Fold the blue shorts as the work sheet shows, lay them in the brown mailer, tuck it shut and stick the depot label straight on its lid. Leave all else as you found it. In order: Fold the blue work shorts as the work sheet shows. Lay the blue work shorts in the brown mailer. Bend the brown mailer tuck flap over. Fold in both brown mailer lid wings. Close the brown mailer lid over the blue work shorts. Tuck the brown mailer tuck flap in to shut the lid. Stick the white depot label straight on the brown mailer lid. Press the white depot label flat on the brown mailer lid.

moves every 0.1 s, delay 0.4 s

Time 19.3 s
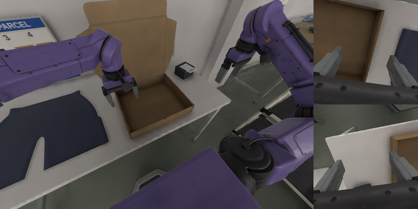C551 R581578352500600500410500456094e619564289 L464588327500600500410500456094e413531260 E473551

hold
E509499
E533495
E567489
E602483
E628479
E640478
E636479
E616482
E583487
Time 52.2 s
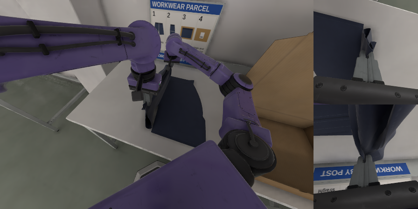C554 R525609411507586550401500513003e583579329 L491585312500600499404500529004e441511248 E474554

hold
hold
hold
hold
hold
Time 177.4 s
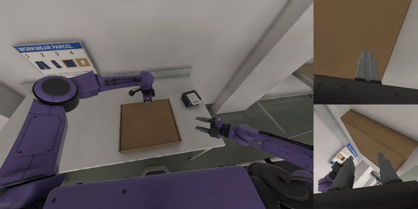C554 R558643319428548550506576435049e631565234 L485645355500600500485500599000e426560303 E494554

R505508503493506502500
R507511504490508502500e501503503
R510514506488511503500e501504504
R512516508486514504500e501507504
R515518509484518505500e501505505
R517520511482521506500e501506507
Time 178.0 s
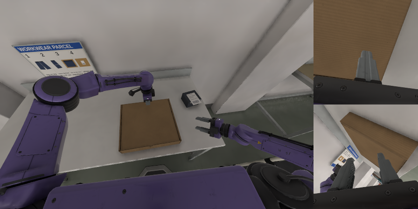C554 R558644320430550551502573432049e631565235 L485645355500600500486500599000e426560303 E494554

R519521512481523507500e501506508
R521523514480526508500e501508510
R523523516480529510500
R524523517481531512500
R526522519482534514500
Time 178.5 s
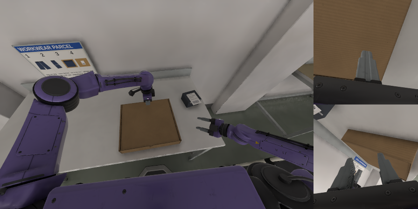C554 R563651323437556554483558420049e631567237 L485645355500600500486500599000e426560303 E494554

R526521519483535515500
R527519521484537517500e500512510
R527517522486538519500e500511512
R526515523488539522500e501508516
R525512524491539525500e500507516
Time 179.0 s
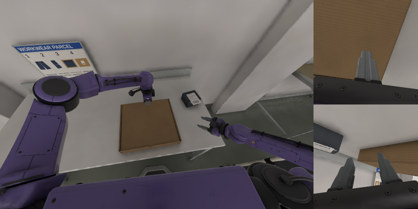C554 R572659329450562561446532422049e632570240 L485645355500600500486500599000e426560303 E494554

R523509525494538527500e499507517
R521506525496537530500e499508516
R518502525498535532500
R516500524499533534500
R513497524501530535500
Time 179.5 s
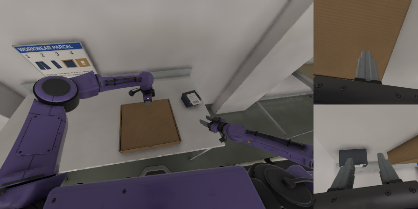C554 R583666339467561572408498460049e632574246 L485645355500600500486500599000e426560303 E494554

R510495522502527536500
R507493521503524537500
R504492519503521538500
R501491517503518538500
R499490515503515537500
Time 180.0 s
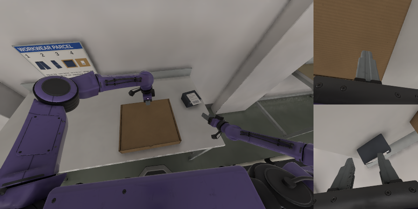C554 R589666348476550583409458500049e631577252 L485645355500600500486500599000e426560303 E494554

R497490513503512536500
R495490512503509534500
R494491510502507533500
R494491508502505530500
R494492506501503527500
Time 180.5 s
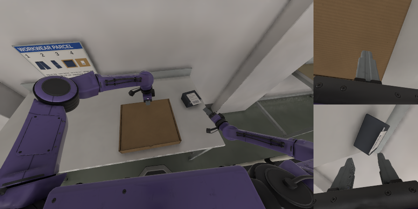C554 R590663354477537590437423515049e631579256 L485645355500600500486500599000e426560303 E494554

R494493505501502524500
R494494504500501521500
R495495503500500517500
R495496502500500513500
hold
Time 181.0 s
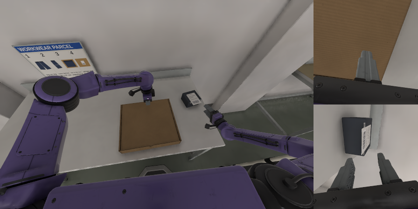C554 R588659357471523593477404517049e629582260 L485645355500600500486500599000e426560303 E494554

R498498500500500505500
hold
hold
hold
hold
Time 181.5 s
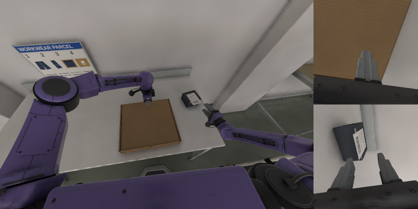C554 R586658358468518593493402516049e629582262 L485645355500600500486500599000e426560303 E494554

R496505507502500500483
R492511513504500501500
R489516519505500502500
R487519521505500502500
R487519522506501502500
R487518522506501502496
